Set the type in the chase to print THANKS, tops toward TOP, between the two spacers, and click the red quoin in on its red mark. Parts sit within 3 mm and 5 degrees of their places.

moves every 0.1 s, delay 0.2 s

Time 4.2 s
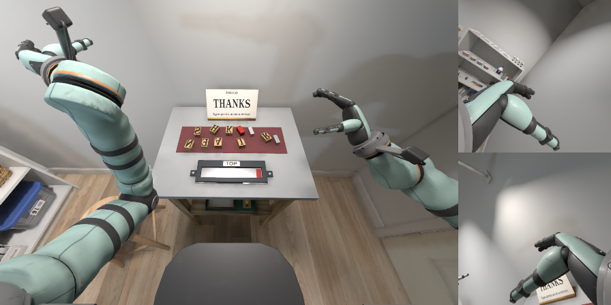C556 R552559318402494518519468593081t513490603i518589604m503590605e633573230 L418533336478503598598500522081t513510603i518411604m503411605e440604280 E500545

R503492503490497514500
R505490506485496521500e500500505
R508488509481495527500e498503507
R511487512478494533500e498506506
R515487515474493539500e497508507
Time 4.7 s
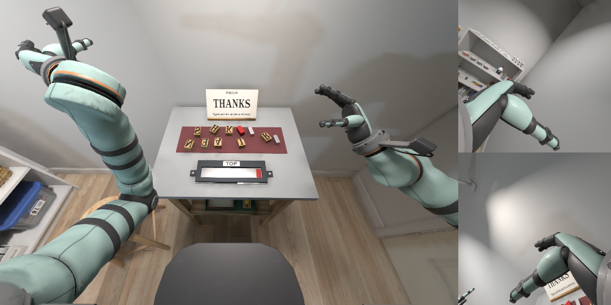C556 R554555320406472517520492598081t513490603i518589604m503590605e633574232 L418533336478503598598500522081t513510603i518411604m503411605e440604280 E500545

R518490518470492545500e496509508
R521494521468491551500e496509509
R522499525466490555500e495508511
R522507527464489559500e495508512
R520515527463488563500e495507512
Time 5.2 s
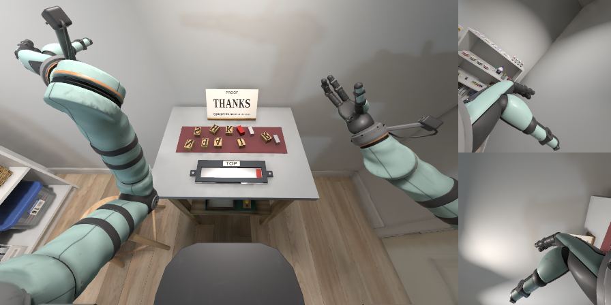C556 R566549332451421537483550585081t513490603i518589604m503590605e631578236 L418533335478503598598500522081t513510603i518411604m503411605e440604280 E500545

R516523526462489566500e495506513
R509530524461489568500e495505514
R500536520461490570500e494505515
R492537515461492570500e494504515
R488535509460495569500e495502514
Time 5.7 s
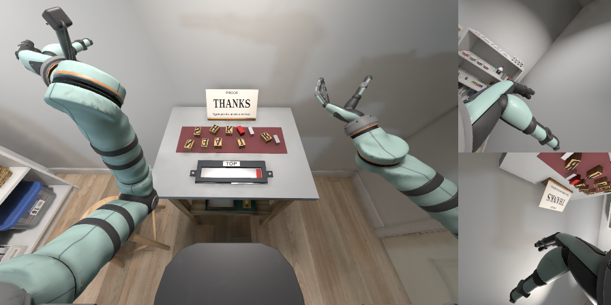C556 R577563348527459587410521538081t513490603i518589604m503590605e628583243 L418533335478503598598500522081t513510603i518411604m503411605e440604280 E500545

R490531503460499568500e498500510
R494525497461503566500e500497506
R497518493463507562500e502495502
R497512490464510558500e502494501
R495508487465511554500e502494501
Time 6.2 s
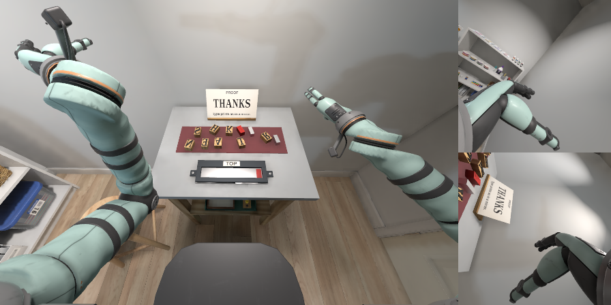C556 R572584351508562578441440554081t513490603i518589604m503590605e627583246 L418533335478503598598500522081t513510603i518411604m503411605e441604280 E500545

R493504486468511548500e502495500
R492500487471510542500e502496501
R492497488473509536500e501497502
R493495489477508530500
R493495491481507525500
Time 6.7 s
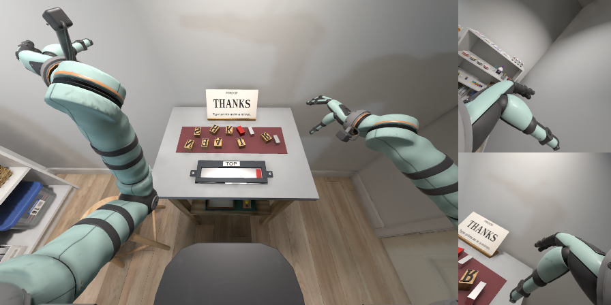C556 R568588343448578535508464593081t513490603i518589604m503590605e628580246 L418533335478503598598500522081t513510603i518411604m503411605e440604280 E500545

R495495493485505519500
R496495494490503512500e500500501
R497497496495502506500
hold
R499498499
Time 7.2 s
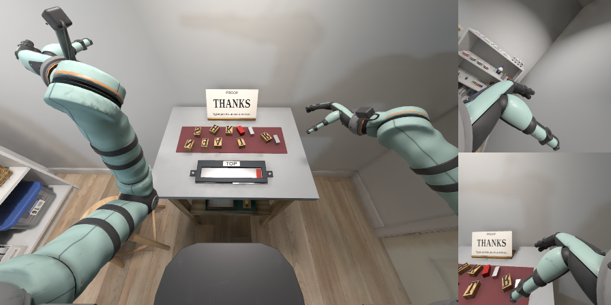C556 R564586339424562520525499597081t513490603i518589604m503590605e628579246 L418533335478503598598500522081t513510603i518411604m503411605e440604280 E500545

hold
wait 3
R499497499
R498497498
hold
hold
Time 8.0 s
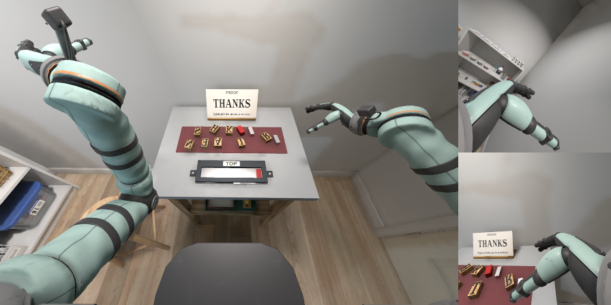C556 R564585339424562520526500597081t513490603i518589604m503590605e628579246 L418533335478503598598500522081t513510603i518411604m503411605e440604280 E500545

hold
Rm500499500
Ri498500500m500487500
Ri497500500m500460488
Ri496500500m501454471
Ri497500500m502465461
Rm502485469
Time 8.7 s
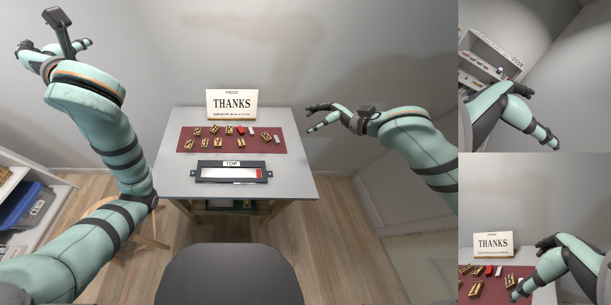C556 R564585339424562520526500597065t513490603i514589604m504545586e628579246 L418533335478503598598500522081t513510603i518411604m503411605e440604280 E500545

Ri499500500
hold
hold
R496504501500497500500t500505501i500495501
R492511503500494499500t500511501i500489501
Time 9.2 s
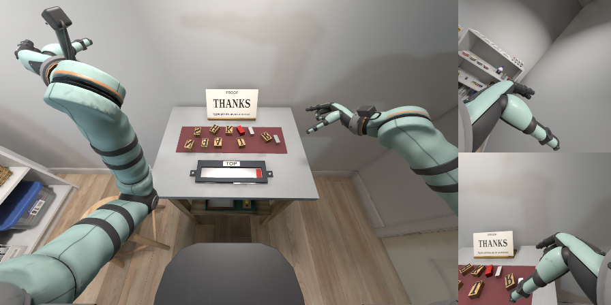C556 R564586339424562520525500597061t513490603i513589604m505537563e628579246 L418533335478503598598500522081t513510603i518411604m503411605e440604280 E500545

R489515504500490498500t500513501i500489501
R488518505499486498500t500513500i500488500
R486520505499484498500t500506501i500493501
R486521506500483497500t501524498i501475498m500500498
R487521506501483497500t500502500i500499500m500499500
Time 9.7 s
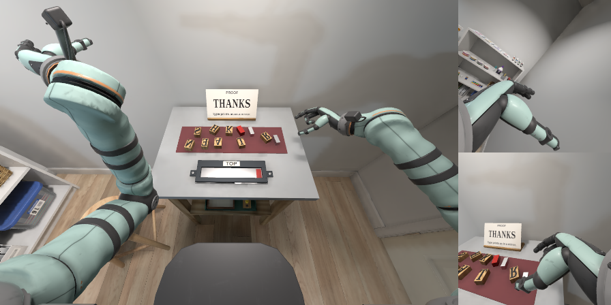C556 R558595341423564503504501600037t513505605i513573606m505537563e624583252 L418533335478503598598500522081t513510603i518411604m503411605e440604280 E500545

R487519505501485498500t501522496i501481496m500499499
R488515504500489498500t499491500i499510500m500500501
R490512503500493498500
R494506501
R498501499501499500500
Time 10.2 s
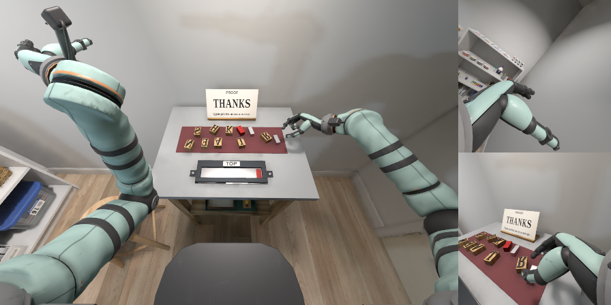C556 R552606344427567485480501598026t513513605i513566605m505537562e617588260 L418533335478503598598500522081t513510603i518411604m503411605e441604280 E500545

hold
hold
R500496505
R500497510500501499500
R500507510
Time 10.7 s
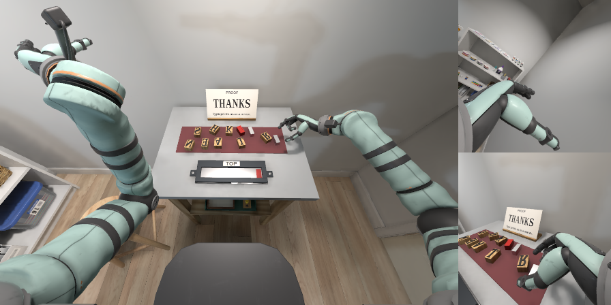C556 R552606345427567484479500598034t512507605i512571605m505537563e616589262 L418533335478503598598500522081t513510603i518411604m503411605e440604280 E500545

R500517507500501500500
R500518503
R499513500
R499506499
R499501499
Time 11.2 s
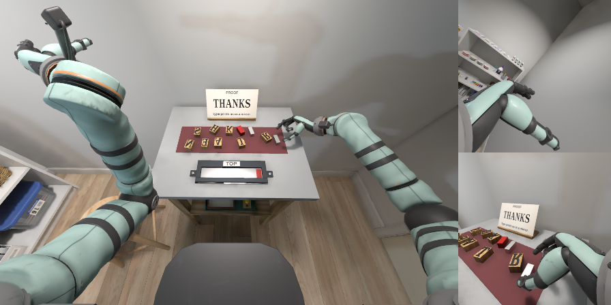C556 R552614349427567485480500598034t512507605i512571605m505537563e613592263 L418533335478503598598500522081t513510603i518411604m503411605e441604280 E500545

hold
hold
R497501498
R495505497500501500500
R496507497
R497509498
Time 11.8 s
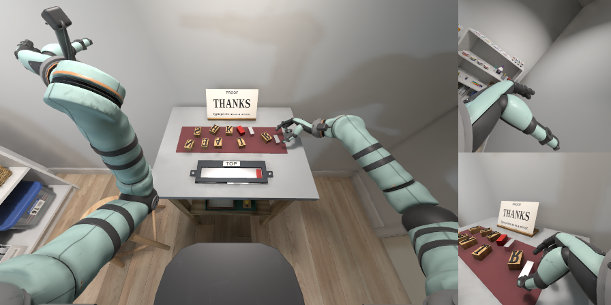C556 R551616348427567485480500598034t512507605i512571605m505537563e612593262 L418533335478503598598500522081t513510603i518411604m503411605e441604280 E500545

R498508498
R499505499
hold
R499499499
hold
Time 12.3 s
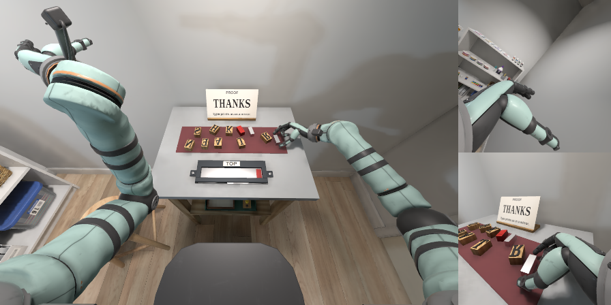C556 R550620348427567486481500598034t512507605i512571605m505537563e611595262 L418533335478503598598500522081t513510603i518411604m503411605e441604280 E500545

hold
Rt500503500i500497500
Rt500509500i500492500
Rt500512500i500488500
Rt500501500i500498500
Rt501505499i501495499m500500499
Rt501512498i502488498m500500497
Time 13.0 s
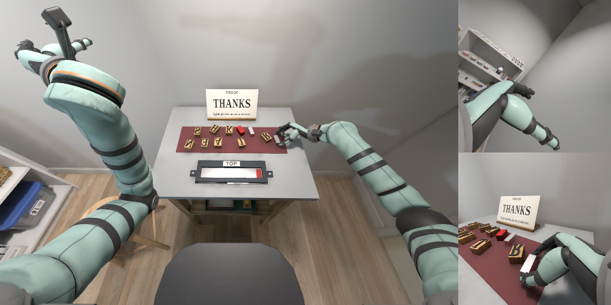C556 R550620348427567486481500598024t512514605i512564606m505537563e611595262 L418533335478503598598500522081t513510603i518411604m503411605e441604280 E500545

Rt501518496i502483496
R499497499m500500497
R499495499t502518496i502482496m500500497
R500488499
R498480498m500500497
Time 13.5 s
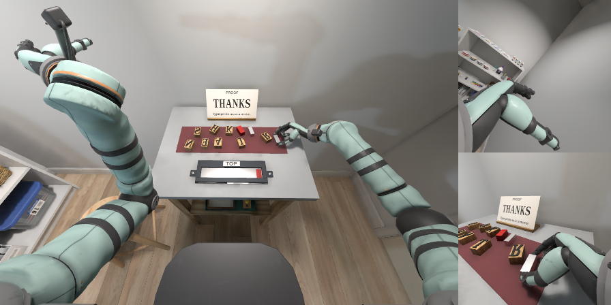C556 R550620348427567486481500598022t512516604i513563605m506537559e611595262 L418533335478503598598500522081t513510603i518411604m503411605e441604280 E500545

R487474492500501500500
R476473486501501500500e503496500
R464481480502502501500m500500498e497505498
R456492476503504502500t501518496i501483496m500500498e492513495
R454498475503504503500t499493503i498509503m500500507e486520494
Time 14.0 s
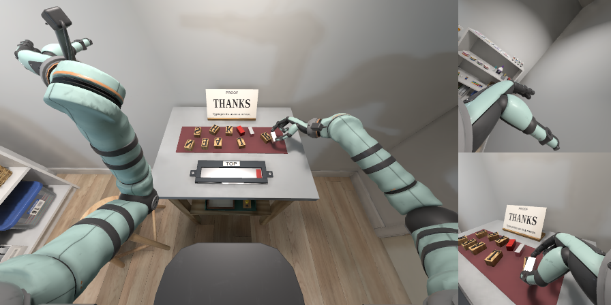C556 R540609343427567488483499599002t514528602i515549602m506537555e613593262 L418533335478503598598500522081t513510603i518411604m503411605e440604280 E500545

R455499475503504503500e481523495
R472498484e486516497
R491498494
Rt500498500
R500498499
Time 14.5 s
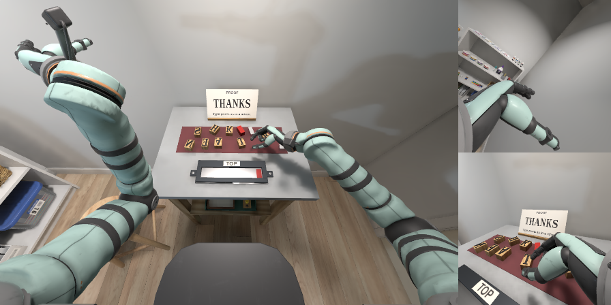C556 R523608333424565495489494599013t513522605i513557605m506537562e607601259 L418533335478503598598500522081t513510603i518411604m503411605e441604280 E500545

R501498499t500498500i500502500
R507497499501498497500t500493500i500507500
R512496500501494493500t500488500i500512500
R513495500502490488500t500488500i500511500
R513494501503486484500
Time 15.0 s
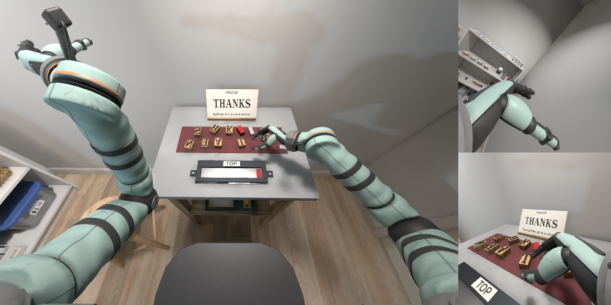C556 R526608333428569492484494599023t513515605i513564606m506537562e610597260 L418533335478503598598500522081t513510603i518411604m503411605e441604280 E500545

R513494501505483480500
R513494500507481478500
R513494499509480478500
R513494499511479479500
R513495498512479480500
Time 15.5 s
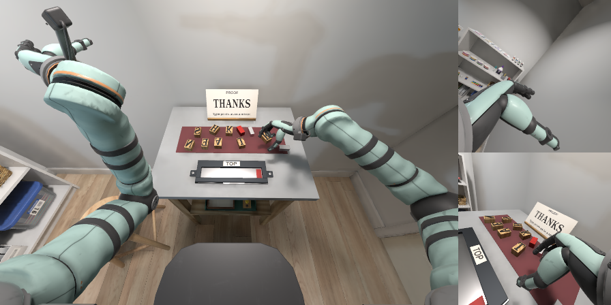C556 R536606334467593485448495585034t513507605i513571605m506537562e615582270 L418533335478503598598500522081t513510603i518411604m503411605e441604280 E500545

R513495498514480481500
R513495497516480482500e502494502
R514495497517480484500
R514497497518479485500
R514498497519479487500
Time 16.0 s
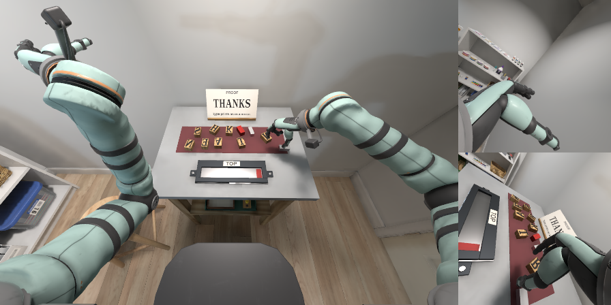C556 R544605334500600505420497560034t513507605i513571605m506537562e617576271 L418533335478503598598500522081t513510603i518411604m503411605e441604280 E500545

R515500496520480489500
R515502496521480490500
R514505496522480492500
R513509497522480494500
R511513497520482495500
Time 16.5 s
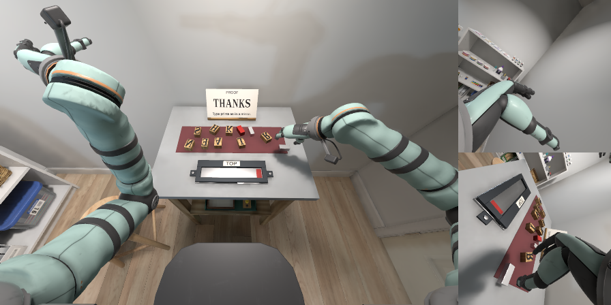C556 R553606333509586550402498520034t513507605i513571605m506537562e623578260 L418533335479503598598500521081t513510603i518411604m503411605e441604280 E500545

R508515497516485497500e502516476
R505517498510491499500
R502517499505496499500
R500509499
hold
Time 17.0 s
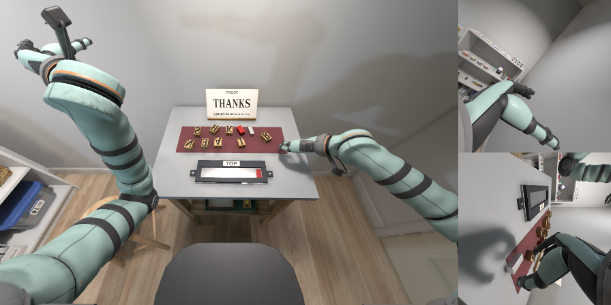C556 R556615334500573568400500501034t513507605i513571605m506537562e624585249 L418533335478503598598500522081t513510603i518411604m503411605e440604280 E500545

hold
R499499500
R497501503500501500500
R495504506500502500500
R496508506500502500500
R497510504500502500500
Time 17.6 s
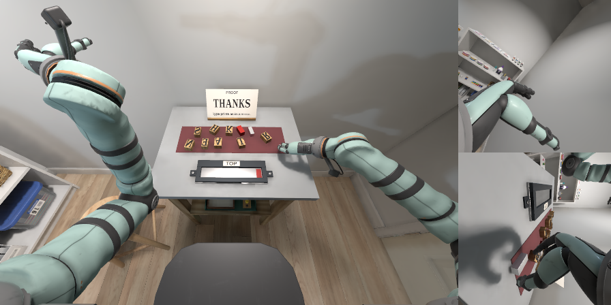C556 R555617336502573568400500502034t513507605i513571605m506537562e623587250 L418533335478503598598500522081t513510603i518411604m503411605e441604280 E500545

R498509502
R499506500
R499502499
hold
hold
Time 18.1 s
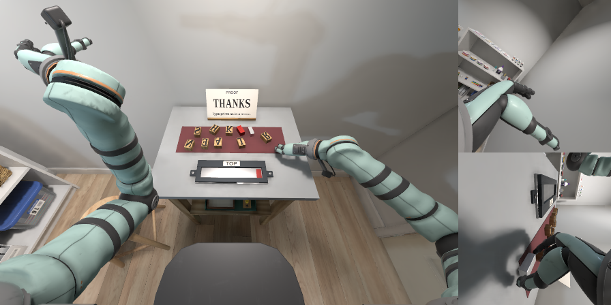C556 R555621337503573568400500504034t513507605i513571605m506537562e621590250 L418533335478503598598500522081t513510603i518411604m503411605e441604280 E500545

Rt500505500i500495500
Rt500511500i500489500
Rt500512500i500488500
Rt500501500i500498500
Rt500506499i501494499m500500499
Rt501513497i502487497m500500497
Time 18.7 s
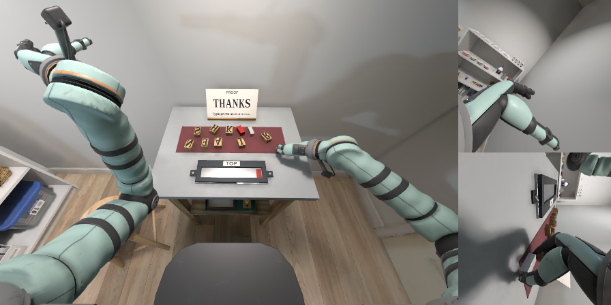C556 R555621337503573568400500504024t513514605i512564606m506537562e621590250 L418533335478503598598500522081t513510603i518411604m503411605e441604280 E500545

Rt501518496i502483496
Rm500500497
Rt501519496i502481496m500500497
R499497499i502481495
R499492499m500500497
R499484499
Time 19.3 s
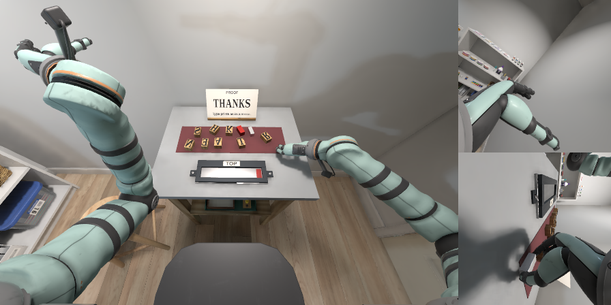C556 R555621337503573568400500504022t513515605i513562605m506537557e621590250 L418533335478503598598500522081t513510603i518411604m503411605e441604280 E500545

R494477497498502500500
R485470494496504500500m500500498
R475472492491509502500
R467482491483516504500
R465490491479520506500m500501498
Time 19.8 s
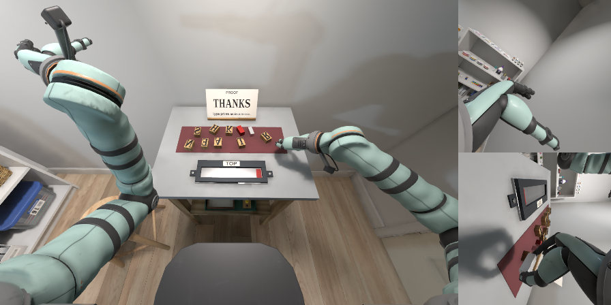C556 R549610334507578562401499511022t513515605i513562605m506537554e621586257 L418533335478503598598500522081t513510603i518411604m503411605e440604280 E500545

R467495491478521509500e475505532
R468497490478521511500e475506526
R469497490480521512500
R469497491481521514500
R469498490482521516500
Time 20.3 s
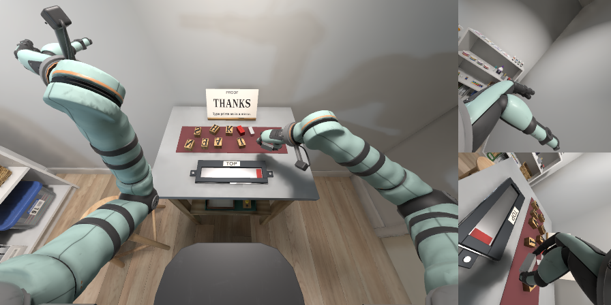C556 R531608328508597522413496550022t513515605i513562605m506538552e608588273 L418533335478503598598500522081t513510603i518411604m503411605e441604280 E500545

R470498490483521517500
R471499490484521519500
R471499489486521520500
R471499488489520521500e480528487
R470499488491520522500e477534480
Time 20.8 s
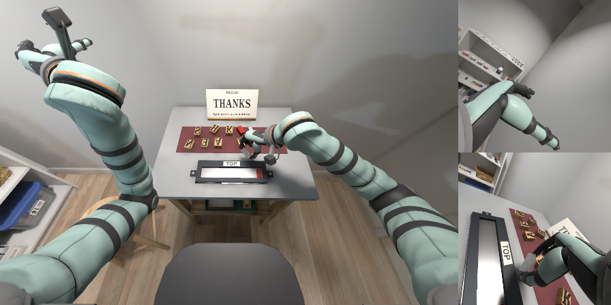C556 R513608322477597492442493581022t513515605i513562605m506538552e598595275 L418534335478503598598500522081t513510603i518411604m503411605e441604280 E500545

R470500488492521523500
R470501487494520524500
R470501486496520524500
R469502486498518522500
R466505485500515519500
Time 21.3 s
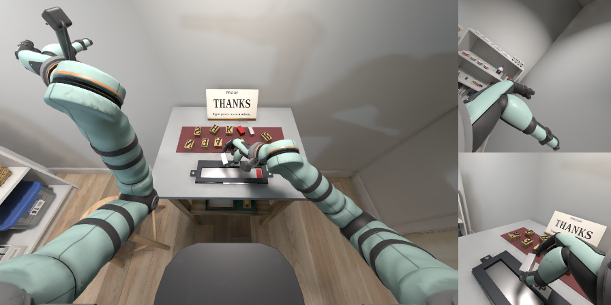C556 R495608316434575497482489598022t513515605i513562605m506538552e583615259 L418534335478503598598500522081t513510603i518411604m503411605e441604280 E500545

R471510487501510513500e471517467
R483514492501505505500e490506484
R494512497
R499505499
hold
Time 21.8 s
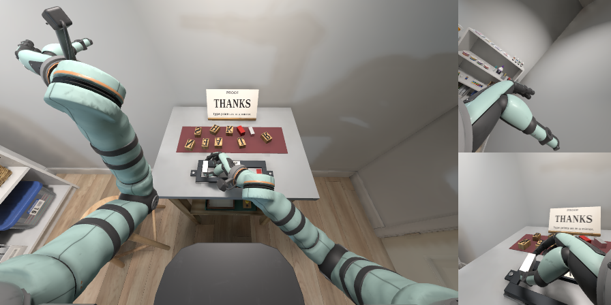C556 R483614312421561508501487599022t513515605i513562605m506538552e571623245 L418534336478503598598500522081t513510603i518411604m503411605e441604280 E500545

hold
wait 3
R502498500
hold
hold
hold
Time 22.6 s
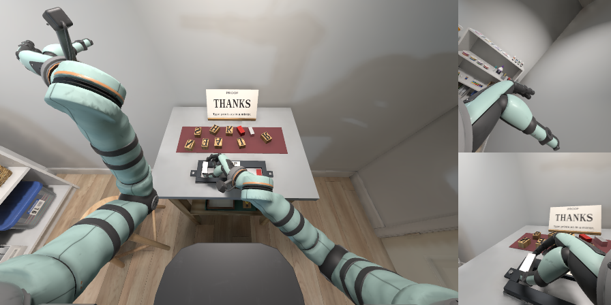C556 R483614312422561508501487599022t513515605i513562605m506538552e572623245 L418534336478503598598500522081t513510603i518411604m503411605e441604280 E500545

R498503498501500501500
R496507498501499501500
R497507498
R499505498
R500502497499500500500
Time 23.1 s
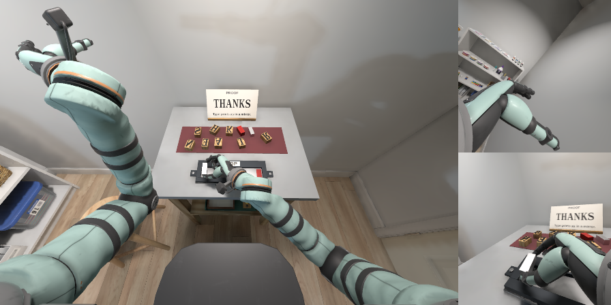C556 R482617311421561508500486599022t513515605i513562605m506538552e572623244 L418534336478503598598500522081t513510603i518411604m503411605e441604280 E500545

R500500497498500500500
R500500498495500499500
R499501500492500498500
R498502501491500496500e497496518
R497501501492500495500e500493524
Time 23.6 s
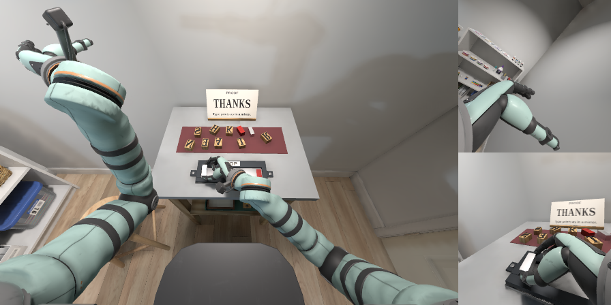C556 R482618311422562504500494600022t513516605i513563605m506538552e570623245 L418534336478503598598500522081t513510603i518411604m503411605e441604280 E500545

R497500501495500495500
R498499500498500497500
hold
R499499499
hold
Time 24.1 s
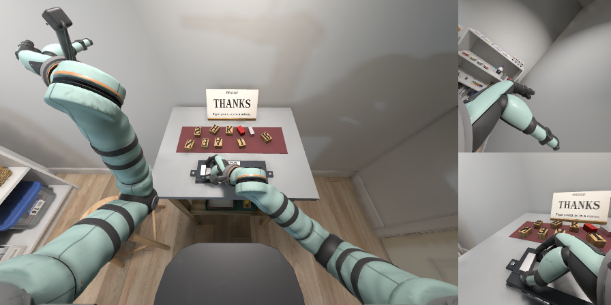C556 R480619312426567498500502600022t513516605i513563605m506538552e569621251 L418534335478503598598500522081t513510603i518411604m503411605e441604280 E500545

hold
Rt502514497i502486497
Rt500505499i500495499
Rt500499500i500501500
Rt500499500
Rt500499500i500502500
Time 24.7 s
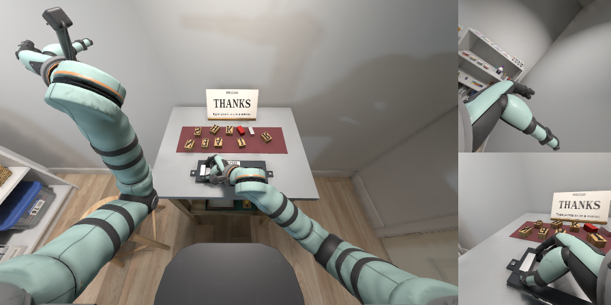C556 R480619312426567498500502600024t513514605i513563605m506538552e569621251 L418534336478503598598500522081t513510603i518411604m503411605e441604280 E500545

Rt500498500i500502500
Rt500495500i500506500m500499502
Rt500493500i500509500m500499505
Rt500495500i499509500m500498506
Rt500498500i499507500m500499506
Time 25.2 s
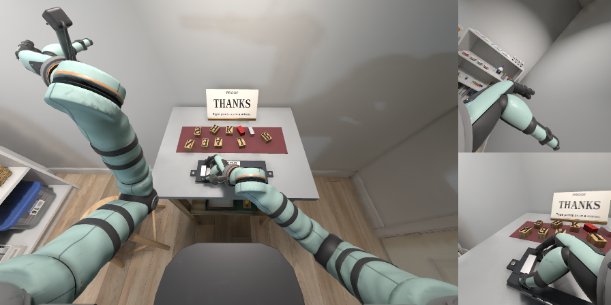C556 R480619312426567498500502600033t513508605i513571605m506537556e569621251 L418534336478503598598500522081t513510603i518411604m503411605e441604280 E500545

R500497499m500500505
R500491500e500498507
R500483501i500498500e502494517
R499477509i500496500m500500501e502488527
R497475520e496486531
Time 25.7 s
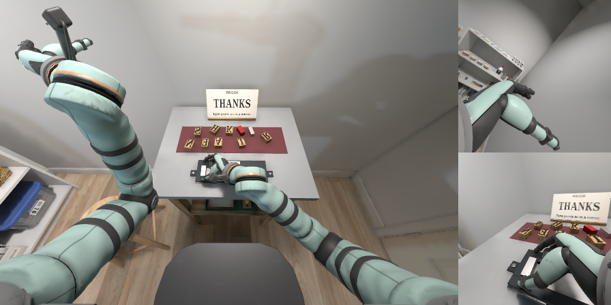C556 R480614312426567498500502600036t513507605i512574605m506537561e570620254 L418533335478503598598500522081t513510603i518411604m503411605e441604280 E500545

R494482532501501501500e492486530
R493491542501502502500e491485528
R492496545501502502500e493483528
R492498545501502502500e497479530
R493499546501502503500e497476531
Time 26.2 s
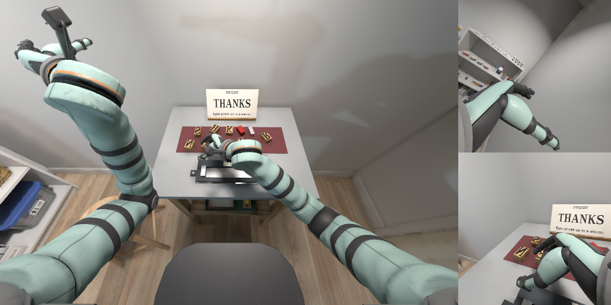C556 R476608333424566500502502600034t513507605i512572605m506536562e566612271 L418533335478503598598500522081t513510603i518411604m503411605e441604280 E500545

R494500546501502503500e493478526
R495504542502502502500e489482520
R495508534e489485515
R497512521501501501500e494489511
R499514509e501493507
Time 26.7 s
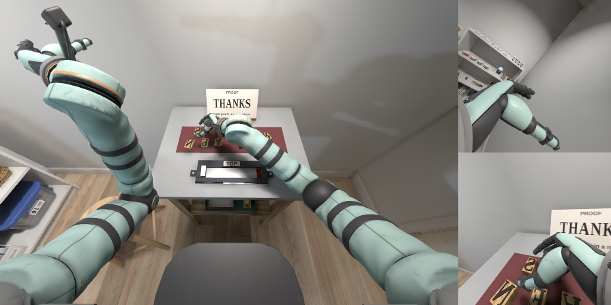C556 R473610355422563503504500600034t513507605i512572605m506536562e562600284 L418533335478503598598500522081t513510603i518411604m503411605e441604280 E500545

R501509502e502496504
R501502500
hold
hold
R497501499500501500500
R494504499
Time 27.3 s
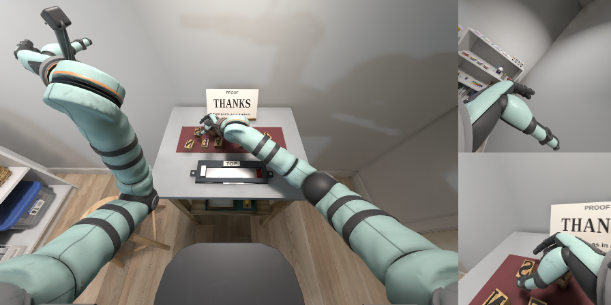C556 R472615357422562503504500600034t513507605i512572605m506536562e563598286 L418533335478503598598500522081t513510603i518411604m503411605e441604280 E500545

R495508498
R496509498
R498507499
R500505499500501501500
R501502499
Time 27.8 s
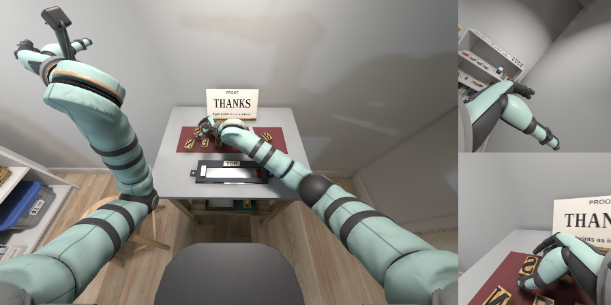C556 R470619357422562504505500600034t513507605i512572605m506536562e560600284 L418533335478503598598500522081t513510603i518411604m503411605e441604280 E500545

R501499499500500500500
hold
hold
Rt500504500i500495500
Rt500510500i500489500
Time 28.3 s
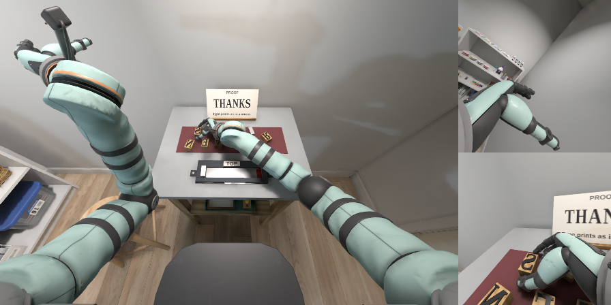C556 R470620357422562504506500600034t513507605i512572605m506536562e560600284 L418533335478503598598500522081t513510603i518411604m503411605e441604280 E500545

Rt500510500i500488500
Rt500510500i500495500
Rt500501500i501497500
Rt501507498i502490498m500500499
Rt501513497i502483496m500500497
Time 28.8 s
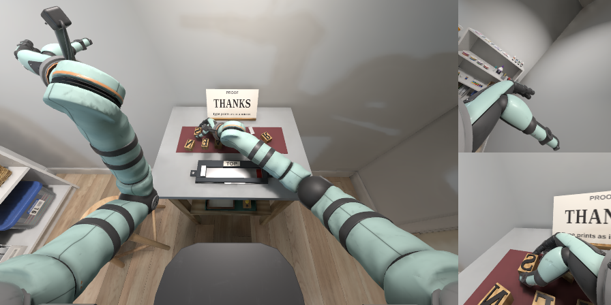C556 R470620357422562504506500600023t513514605i512564606m506536562e560600284 L418533335478503598598500522081t513510603i518411604m503411605e441604280 E500545

Rt501517496i502482495
Rt501519496i502482495m500500497
R500497499i502482496m500500497
R500492499
R500484499m500500497
R503478493
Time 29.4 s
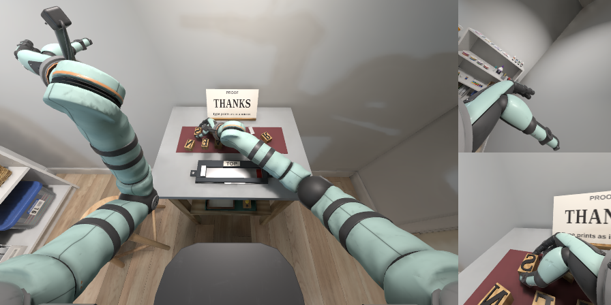C556 R470619357422562504506500600022t513515604i513561605m506537557e560600284 L418533335478503598598500522081t513510603i518411604m503411605e441604280 E500545

R507474483501500500500
R511477471503499501500t502518496m500500498
R515486460504498502500e524517481
R517494454505498503500e527521474
R518498452505498503500m500501499e526522468
